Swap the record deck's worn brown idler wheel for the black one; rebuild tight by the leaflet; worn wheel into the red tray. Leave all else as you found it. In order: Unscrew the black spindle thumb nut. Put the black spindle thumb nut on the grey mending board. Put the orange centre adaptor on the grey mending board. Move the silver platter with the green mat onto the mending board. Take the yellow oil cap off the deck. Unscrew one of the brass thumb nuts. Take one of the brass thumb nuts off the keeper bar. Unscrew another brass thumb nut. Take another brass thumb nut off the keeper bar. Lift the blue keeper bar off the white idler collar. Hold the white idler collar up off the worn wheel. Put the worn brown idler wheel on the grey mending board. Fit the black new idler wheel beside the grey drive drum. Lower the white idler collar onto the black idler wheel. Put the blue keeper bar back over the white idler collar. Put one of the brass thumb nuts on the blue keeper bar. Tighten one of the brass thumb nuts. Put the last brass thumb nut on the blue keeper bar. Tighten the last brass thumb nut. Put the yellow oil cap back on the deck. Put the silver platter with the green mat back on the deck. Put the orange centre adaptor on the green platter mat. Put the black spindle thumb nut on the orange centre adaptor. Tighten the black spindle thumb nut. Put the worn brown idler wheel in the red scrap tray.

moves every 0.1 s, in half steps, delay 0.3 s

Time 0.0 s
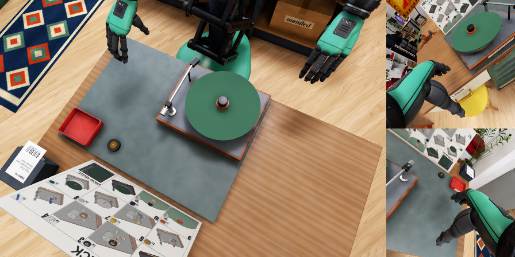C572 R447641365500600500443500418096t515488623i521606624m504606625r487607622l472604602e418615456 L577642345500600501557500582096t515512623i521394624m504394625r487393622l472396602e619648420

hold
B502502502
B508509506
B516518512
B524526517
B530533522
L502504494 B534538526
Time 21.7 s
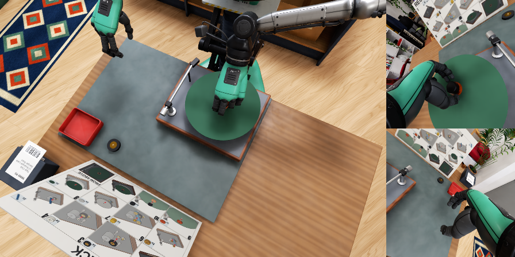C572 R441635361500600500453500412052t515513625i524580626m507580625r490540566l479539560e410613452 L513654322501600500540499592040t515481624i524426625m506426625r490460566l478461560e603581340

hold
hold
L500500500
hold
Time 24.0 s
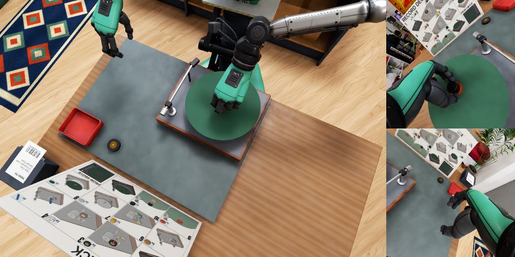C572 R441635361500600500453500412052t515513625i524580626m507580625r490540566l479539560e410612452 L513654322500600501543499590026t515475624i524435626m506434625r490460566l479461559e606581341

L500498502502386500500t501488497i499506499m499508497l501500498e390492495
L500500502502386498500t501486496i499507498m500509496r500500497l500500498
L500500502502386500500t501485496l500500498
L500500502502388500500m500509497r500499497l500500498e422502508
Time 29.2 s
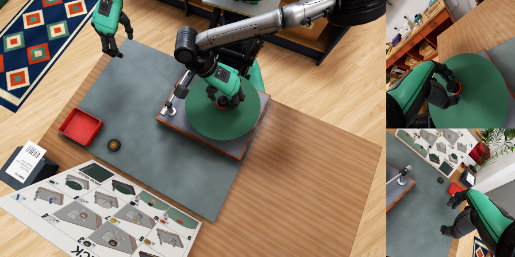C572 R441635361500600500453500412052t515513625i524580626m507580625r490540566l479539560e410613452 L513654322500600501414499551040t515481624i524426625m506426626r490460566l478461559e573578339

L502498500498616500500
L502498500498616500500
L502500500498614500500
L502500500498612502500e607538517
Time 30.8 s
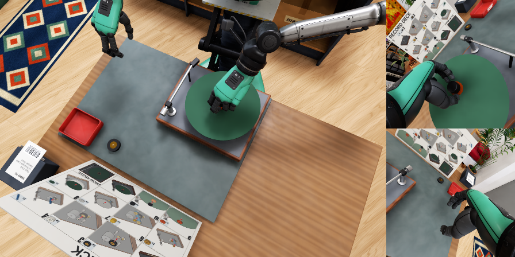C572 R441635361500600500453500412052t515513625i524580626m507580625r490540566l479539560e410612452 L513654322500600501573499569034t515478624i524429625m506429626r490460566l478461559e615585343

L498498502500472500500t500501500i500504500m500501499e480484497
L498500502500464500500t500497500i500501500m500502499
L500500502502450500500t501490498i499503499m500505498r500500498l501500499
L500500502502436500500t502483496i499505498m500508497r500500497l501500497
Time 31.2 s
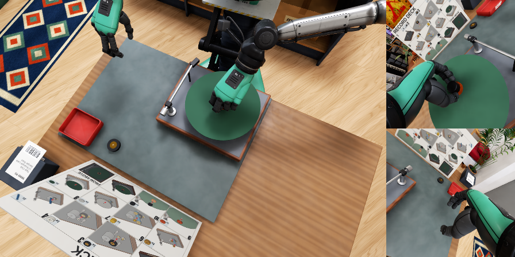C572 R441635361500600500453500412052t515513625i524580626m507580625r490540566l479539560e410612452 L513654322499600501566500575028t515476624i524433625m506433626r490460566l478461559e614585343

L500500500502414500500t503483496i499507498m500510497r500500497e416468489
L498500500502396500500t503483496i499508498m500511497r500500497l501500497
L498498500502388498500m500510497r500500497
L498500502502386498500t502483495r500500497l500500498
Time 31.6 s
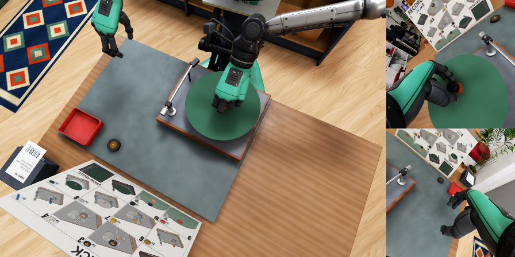C572 R441635361500600500453500412052t515513625i524580626m507580625r490540566l479539560e410612452 L513654322499600501530499595024t514473624i524434625m506434625r490460564l479461557e602580340

L498500502502386498500r500500497l500500498e402504497
L500500502502386500500
L500500502504386500500t503483495r500499497l500499498e420508507
L500500502504386500500e432504510
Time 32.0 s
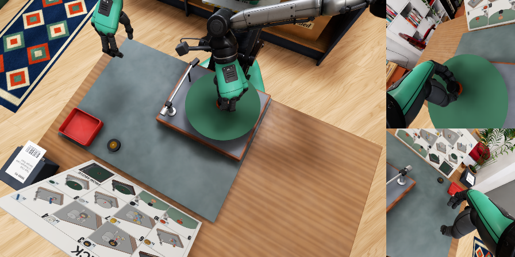C572 R441635361500600500453500412052t515513625i524580626m507580625r490540566l479539560e410612452 L513654322499600500453500588024t514473624i524435625m507434626r491460560l479461555e581578339

L498500502502386500500
L498500502502386502500r499499499l500499499
L500502502502386502500
L500502502502388502500e500526490
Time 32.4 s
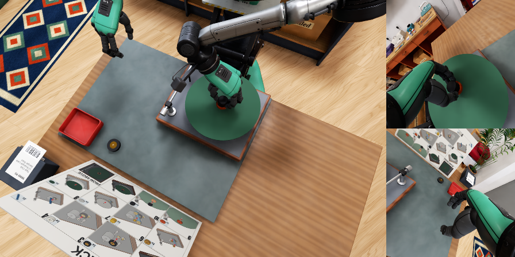C572 R441635361500600500453500412052t515513625i524580626m507580625r490540566l479539560e410613452 L513654322500600499407500536024t515473624i524435625m507435626r491460558l479460552e569579340

L500502500502388502500r500498499l500499499
L500500500502386502500
L500500500502386502500
L500500500502386502500
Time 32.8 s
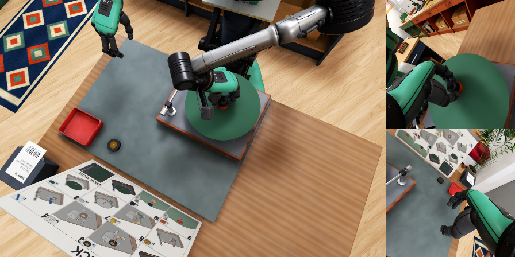C572 R441635361500600500453500412052t515513625i524580626m507580625r490540566l479539560e410612452 L513654322500600499414500448024t516473624i524435625m507435625r490459557l478459551e566586338

L500500500500386502500
L500500500500388502500
L500500500500388502500e594484505
L502500498502386502500
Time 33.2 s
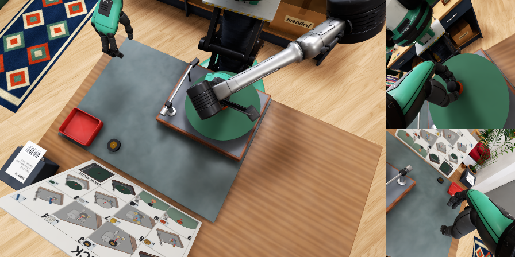C572 R441635361500600500453500412052t515513625i524580626m507580625r490540566l479539560e410612452 L513654322501600500479500402024t516474624i524435625m507435625r490457556l478458551e578588335

L502500498502386502500e605486521
L502498498500386502500e603494525
L500498500500388502500e593492531
L500498500500394502500
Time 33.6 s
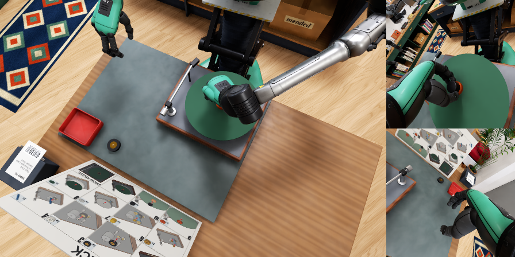C572 R441635361500600500453500412052t515513625i524580626m507580625r490540566l479539560e410613452 L513654322501600500556499417023t516473624i524435625m507435625r490457556l478458551e598585337

L498498500500432502500
hold
hold
L500498500498500500500
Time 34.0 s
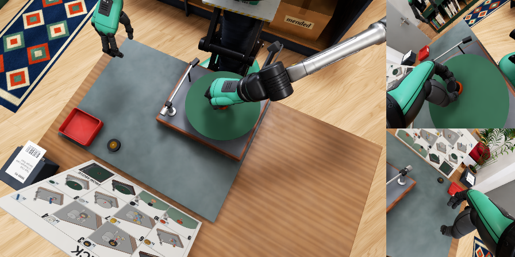C572 R441635361500600500453500412052t515513625i524580626m507580625r490540566l479539560e410613452 L513654322501600501598499479024t515473624i524435625m507435626r490457556l478458551e611580343

hold
hold
hold
hold
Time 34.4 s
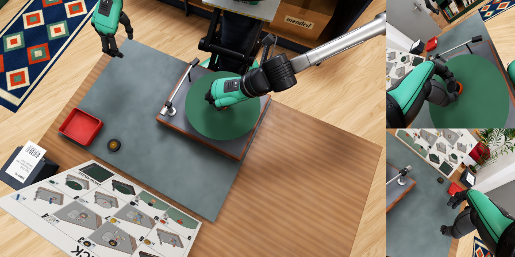C572 R441635361500600500453500412052t515513625i524580626m507580625r490540566l479539560e410613452 L513654322500600501599500484024t515474624i524435625m507435626r490457556l478458551e612580344

L498496500
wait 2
L498496500500502500500t501491498i499503499m500504498e502510496
L498496500500506500500t499500500i500501500m500501500e502518492
L500496498500514500500t500501500i500499500m500499500e504524490
L500498498500526500500t500501500i500498500m500498500
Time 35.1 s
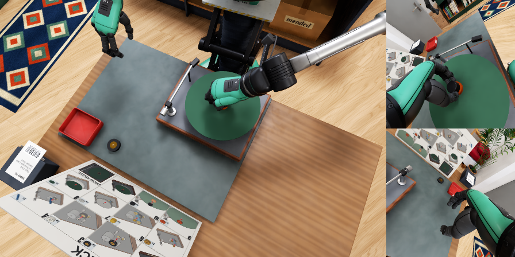C572 R441635361500600500453500412052t515513625i524580626m507580625r490540566l479539560e410613452 L513654322500600500599500484024t515474624i524435625m507435626r490457556l478458551e612580344

L500500500500548500500t500501500i500498500m500497500
L500500500498568498500t500502500i500497500m500497500
L502502500498590498500t499506500i500494500m500492500r500501504l500502503
L502502500500606498500t499504500i500494500l500501503
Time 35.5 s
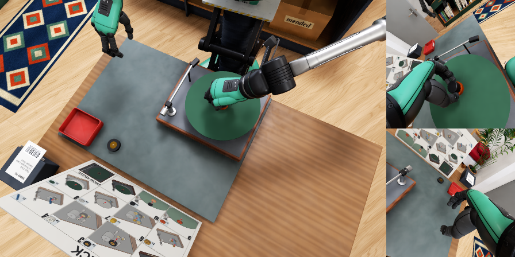C572 R441635361500600500453500412052t515513625i524580626m507580625r490540566l479539560e410612452 L513654322500600501595500470029t516477625i524433625m507434626r490457556l478458551e610586341

L500502502500614498500t500502500r500503504l501502506
L498502502500616498500r500501505l500501503
L498502502498618498500i499499500r500501505l500500503e392506491
L500500502498618498500r500500504l500500502
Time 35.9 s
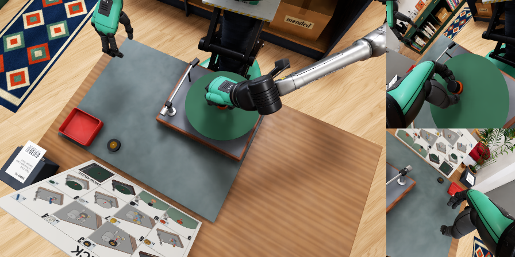C572 R441635361500600500453500412052t515513625i524580626m507580625r490540566l479539560e410612452 L513654322500600500556500417040t515481625i524427625m507426626r490458559l478459554e596592334

L502500502498616498500e410490509
L502502502498616496500r500500501l501500501
L500500502496616496500r500500501l501500501e439476518
L498500502496616498500e449458524
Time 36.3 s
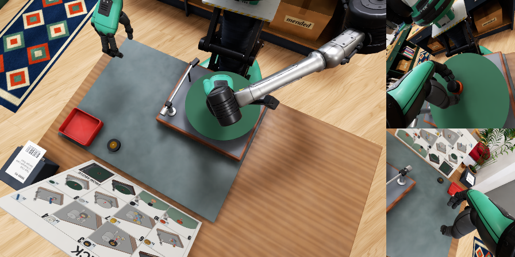C572 R441635361500600500453500412052t515513625i524580626m507580625r490540566l479539560e410612452 L513654322499600500477500403041t515481625i523426625m507425626r490460565l478460558e576593334

L500498500496616498500
L502498500496618498500l500501501
L502500500496618498500
L500498498496616500500
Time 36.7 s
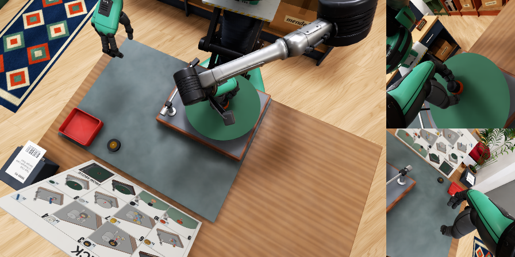C572 R441635361500600500453500412052t515513625i524580626m507580625r490540566l479539560e410612452 L513654322499600500413499451041t515481625i523426625m507425626r490460566l479460559e566586338

L500498498496616500500
L500498500496616498500
L500498500496616498500
L502498500498616500500
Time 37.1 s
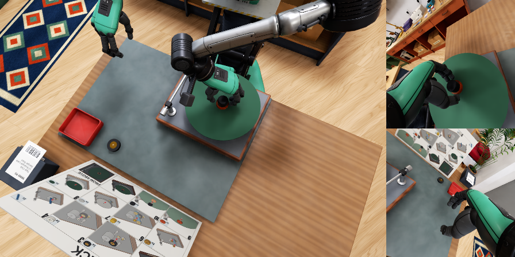C572 R441635361500600500453500412052t515513625i524580626m507580625r490540566l479539560e410612452 L513654322499600500402499522041t515481625i523426625m507425626r490460566l479461560e569582338

L502498500498616500500
L502498500498616500500e606502507
L502500500498614500500
L502500500498614500500
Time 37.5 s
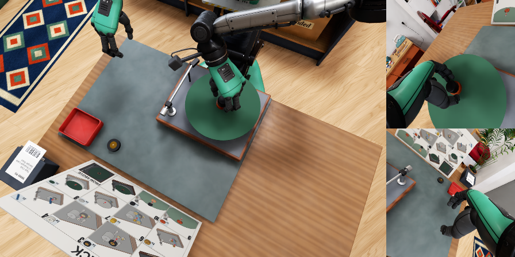C572 R441635361500600500453500412052t515513625i524580626m507580625r490540566l479539560e410612452 L513654322499600500460499591041t515481625i523426625m507425626r490460566l479461560e587578338

L502498500498614500500e607534519
L502498500500606502500
L502498498500570502500
L500498498500530504500
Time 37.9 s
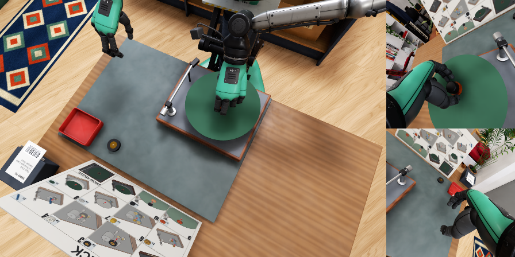C572 R441635361500600500453500412052t515513625i524580626m507580625r490540566l479539560e410612452 L513654322501600500540499592041t515481625i523426625m507425626r490460566l479461560e608583341

L500500498500506502500
hold
L500500500t500497500i500502500m500503500
L500500500500496500500t500494500i500504500m500506500
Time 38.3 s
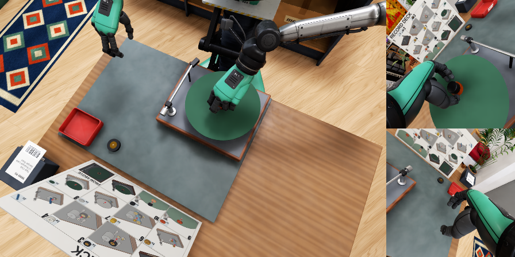C572 R441635361500600500453500412052t515513625i524580626m507580625r490540566l479539560e410612452 L513654322500600500574500567041t515481625i523426625m507425626r490460566l479461560e616586343

Li500504500
L500500500500494500500t500495500i500504500m500506500
L500500500500490500500t500500499i500504500m500506499
L500500500500486500500i500504500m500506499
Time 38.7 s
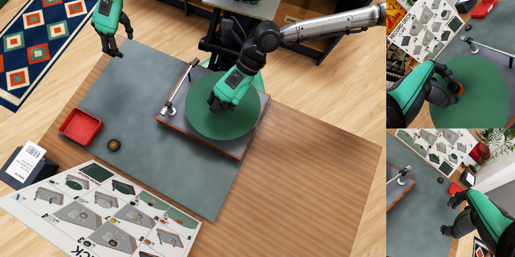C572 R441635361500600500453500412052t515513625i524580626m507580625r490540566l479539560e410612452 L513654322500600500573500568036t515478625i523427625m507428626r490460566l479461560e615586343

L500500500502482500500t500501500i500504500m500503500e488488498
L500500500502474500500i500504500m499500500
L500498502500466500500i500504500
L500500504500452500500t500498500i501500500m500502499
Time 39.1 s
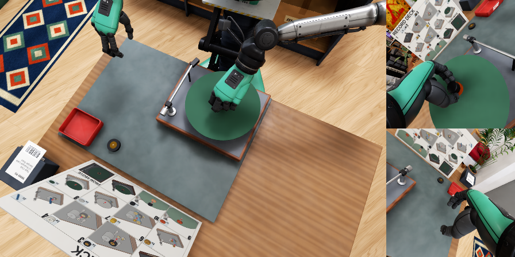C572 R441635361500600500453500412052t515513625i524580626m507580625r490540566l479539560e410612452 L513654322500600500567500574029t515478624i523433625m507435626r490460566l479461560e614585342

L500500502500438500500t500493499i500502499m500505499r500500499l500500499
L500500500502416500500t501487497i499505498m500508497r500500497l501500498e422470488
L500500502502398500500t501482495i498508497m500511496l501500497
L500500502502388500500t501484496i499507498r500500497
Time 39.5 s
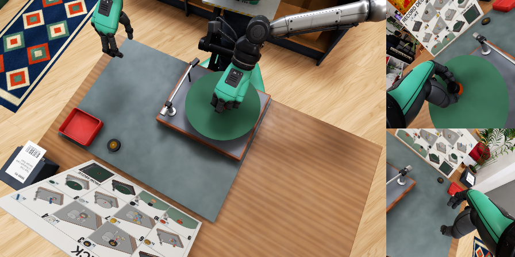C572 R441635361500600500453500412052t515513625i524580626m507580625r490540566l479539560e410612452 L513654322500600500544500590028t515477625i524435626m506434626r490460566l479461560e606582340

L500500502502386500500t501484496i499508498m499511496r500500497l501500497
L500500502502386500500r500500497e404498499
L500500504502386500500r500500497l500499498
L500500504504388500500i499507498r500500497l500500498e420502509
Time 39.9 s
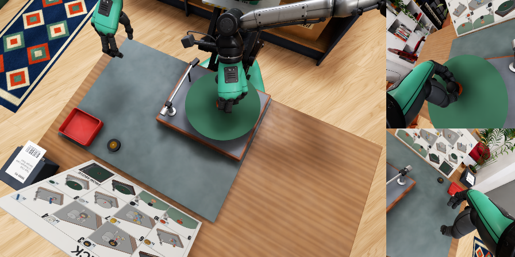C572 R441635361500600500453500412052t515513625i524580626m507580625r490540566l479539560e410612452 L513654322499600500473500596024t515474624i524436625m507435625r490460563l479461557e586579338

L498498504504388500500
L498498504504386500500r500499498l500499498e448516504
L498498504504386502500
L498498502502386502500
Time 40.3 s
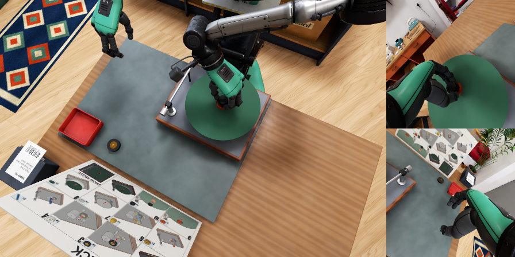C572 R441635360500600500453500412052t515513625i524580626m507580625r490540566l479539560e410612452 L514654322499600499417500556024t516474624i524437625m506435625r490460560l479461554e573579339

L498498502502386502500t499485496r499499499l500499499
L498498502502386502500
L498498502502386504500e530512489
L498496500500386504500r500499499l500499499
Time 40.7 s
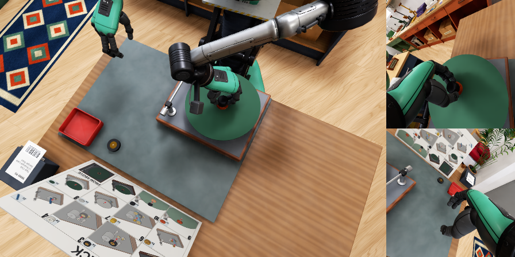C572 R441635361500600500453500412052t515513625i524580626m507580625r490540566l479539560e410612452 L514654322501600499405500469024t516474624i524436625m506435625r491459558l479460552e565585338

L498496500500386502500
L498496498502386502500
L498496498502386504500
L498496498500386504500
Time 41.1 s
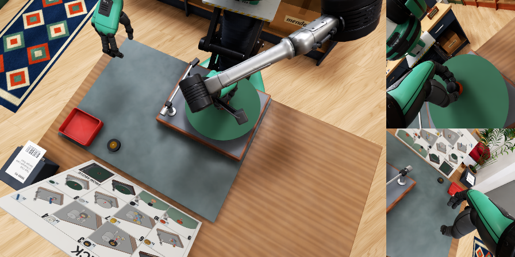C572 R441635361500600500453500412052t515513625i524580626m507580625r490540566l479539560e410612452 L514654322501600499457500410024t516474624i524436625m506435626r490458556l478458551e573587336

L498496496500386502500
L498498496500386502500
L500498496500386502500e599486527
L502498496500386502500t498485496r500499500e599500529
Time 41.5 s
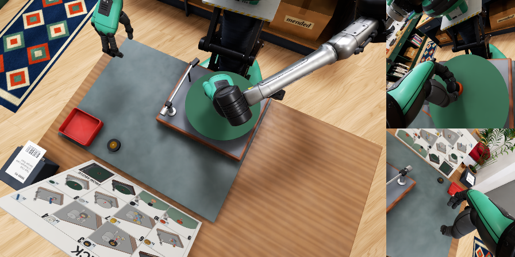C572 R441635361500600500453500412052t515513625i524580626m507580625r490540566l479539560e410612452 L513653323501600500536500407023t516474624i524436625m506435626r490458556l478458551e592586336

L500498496500390504500
L500490498498428504500
L500484498498470502500
L500482498
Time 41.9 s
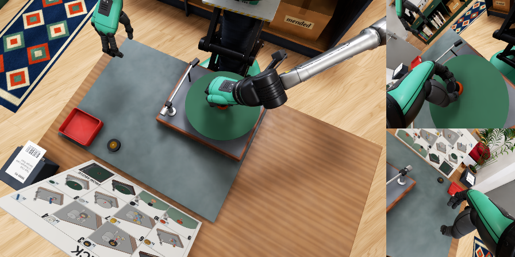C572 R441635361500600500453500412052t515513625i524580626m507580625r490540566l479539560e410612452 L513653323502600501593499462023t516474624i524437625m506435626r490458556l478458551e610583342

L500484498t498490498i499504499m500509497
L500482500t499490498
L502482502
Li500503499m500508497
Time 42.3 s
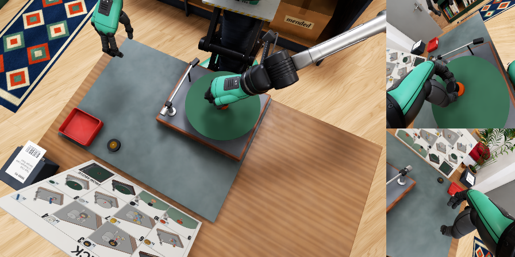C572 R441635361500600500453500412052t515513625i524580626m507580625r490540566l479539560e410612452 L513651322501600501599499484023t514474624i524437625m506435626r490457556l478458551e612580344

hold
L500500500
hold
Rt500503500i500498500m500498500 L500498500
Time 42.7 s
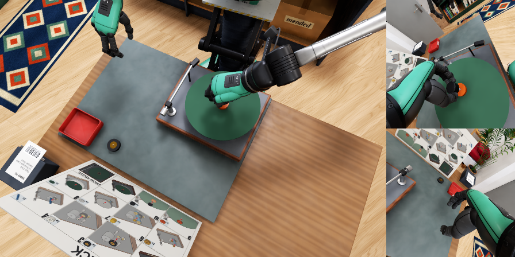C572 R441635361500600500453500412052t515513625i524580626m507580625r490540566l479539560e410612452 L513648322501600500599499484024t513475624i524437625m506435626r490457556l478458551e613579345

Rt500506500r500500499l500500499 L500492494t501489498
Rt501519497i499491499m500491498r500500497l500500498 L500486488
Rt500503500i500498500m500498500r500500499l501500500 L499488476
R502500500t500496500r500500501 L497494462
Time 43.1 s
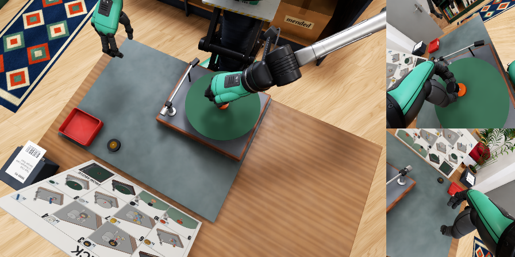C572 R441635361500600500453500412050t515515625i524579626m506579625r490540566l479539560e410612452 L513648322501600501599499484024t513475624i524437625m506435626r490457556l478458551e613579345

R518500491t499491501l500500501 L496498440
R537500479 L497500420
R561502464 L497500402t501488497m500509497
R579502453 L497502392t501486496i499504499m500510496
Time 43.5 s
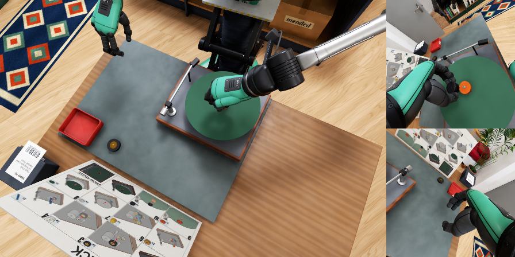C572 R441635361500600500453500412040t515521624i523576625m507576625r490540565l479539559e410612452 L513646317501600501599499484024t514475624i524437625m506435626r490457556l478458551e611580344

R590502447 L494502386t501484496i499505499
R594502447 L494506388t501484496m500511496
R596502447 L495530400
R596502447e549490394 L497558416
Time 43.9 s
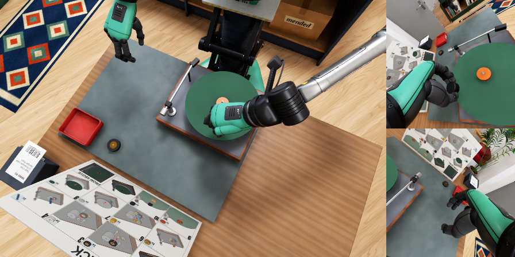C572 R454635353500600500453500412045t515517624i524576626m507577625r490540566l478539560e412615431 L512646296501600501599500484023t515474624i524437625m506435626r490457556l478458551e599586337

R598502447e551464406 L500580446
R596502447e555452416 L499586474
R596500447e563460420 L502586492496498500500
R596502447e568460428 L502580500
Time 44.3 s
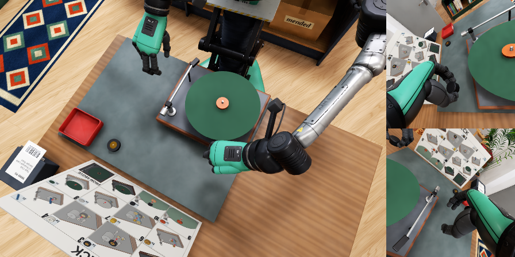C572 R474636342500600501452501412045t515517624i524576626m507577625r490540566l478539560e422612409 L510654276500600502599500483023t515474624i524437625m507435626r490457556l478458551e585597332

R596508447e576468432 L502566500
R590516449 L500550500t501489497i499503499m499509496
R579530457 L500534500
R561538466498502500500 L500522500
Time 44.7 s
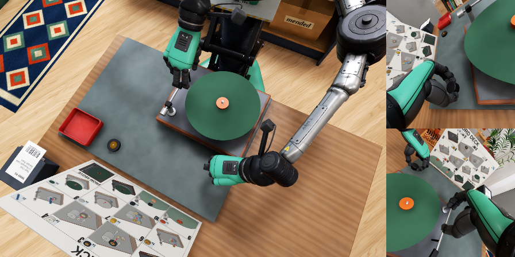C572 R494636330500600501452500412045t515517624i524576626m507577625r490540566l478539560e436604393 L510672275500600500599500484023t515474624i524437625m507435626r490457556l478458551e584605331

R543540477 L500514500
R532532485 L500514502
R516520493498500498500 L500510502500500498500
R506506498
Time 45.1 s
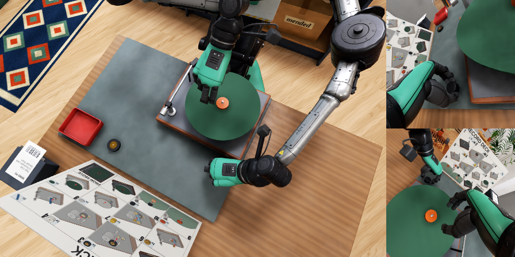C572 R510643322499600501452500412045t515517624i524576626m507577625r490540566l478539560e448605385 L510678274500600500599500484024t515475624i524437625m506436625r490457556l478458551e583608331

hold
L500500500
R500502500 Lt500491498i499502499m500506498
R500512500 Lt500496499i500501500m500502499
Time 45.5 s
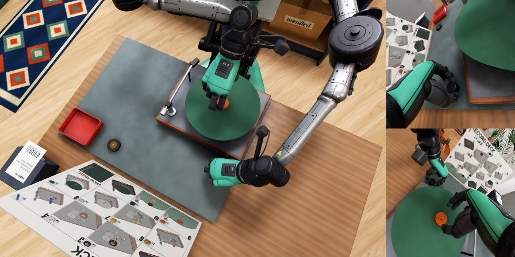C572 R513646320500600500452500413045t515517624i524576626m507577625r490540566l478539560e450606384 L510680275501600500599499484024t515475624i524437625m506436625r490457556l478458551e582609331

R500526500 Lt500501500i500499500m500499500
R500532500 Lt500501500i500499500m500499500
R502530502 Lt500502500i500498500m500499500
R502522502 Lt500502500i500497500m500498500
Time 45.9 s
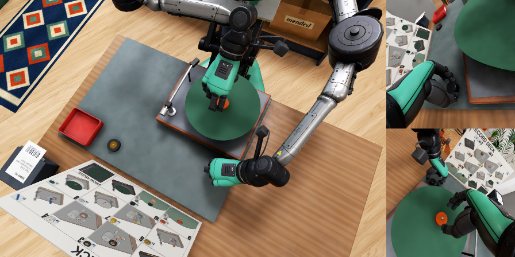C572 R513649320500600500452500413045t515517624i524576626m507577625r490540566l478539560e450608384 L510680275501600500599499484026t515476624i524437625m506435625r490457556l478458551e582609331

R500518500 L500496500t500505500i500494500m500494500r500500501l500500501
R500514500 L500480500t500506500i500491500m500491500r500501502l500502504
R500512500 L500458500t500503500r500502506l500501503
L500442502i500495500r500501504l500501504
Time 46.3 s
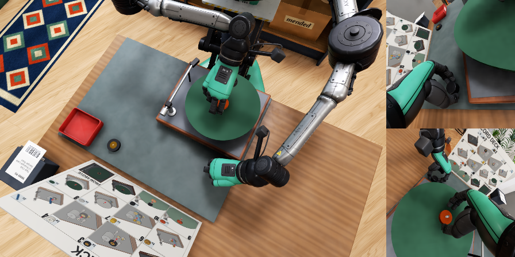C572 R513654320500600500452500412045t515517624i524576626m507577625r490540566l478539560e450610384 L510680275501600500599499484032t515479624i524433625m506432625r490457556l478458551e582609331

R500502502 L500434502
L500430502r500500502l501502504
L500430500
L498440500r500500502l501501503
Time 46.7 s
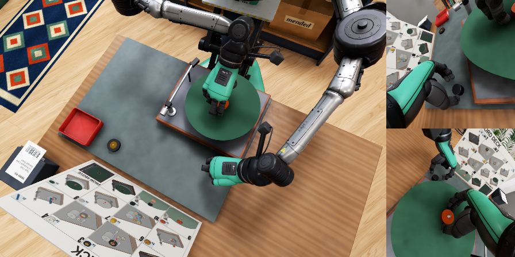C572 R513656320500600499452500413045t515517624i524577626m506577625r490540566l478539560e450610384 L510670275501600500599499484043t515482624i524425625m506425625r490459561l478460555e584603331

L498454500r500500502
L500474502r500500502
R500502500 L500488500
L500498500r500501501
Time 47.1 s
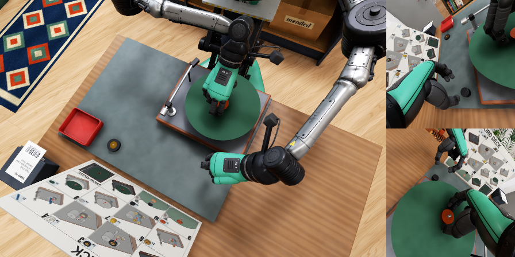C572 R513656320500600499452499413045t515517624i524577626m507577625r490540566l478539560e450610384 L510658275501600500599499484043t515482624i524425625m506425625r490459564l479461559e585598332

Lr500501501
hold
hold
Ri500500499
L500502500500500502500
